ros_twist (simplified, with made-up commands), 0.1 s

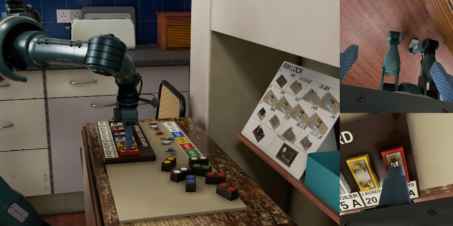R 295 -391 815, 0 -1 -100, -66 -75 0, 0. L 309 168 1076, 0 0 -100, 0 -100 0, 110. Base. Camera -701 -1288 1294, 77 57 -27, 60 -80 1

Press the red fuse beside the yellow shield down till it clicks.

right_twist: {linear: {x: 0.000, y: 0.000, z: 0.000}, angular: {x: 0.00, y: 0.00, z: 0.00}}
right_gripper: {position: 0.000}
left_twist: {linear: {x: 0.000, y: 0.000, z: 0.000}, angular: {x: 0.00, y: 0.00, z: 0.00}}
left_gripper: {position: 0.110}
cmd_vel: {linear: {x: 0.000, y: 0.000}, angular: {z: 0.00}}
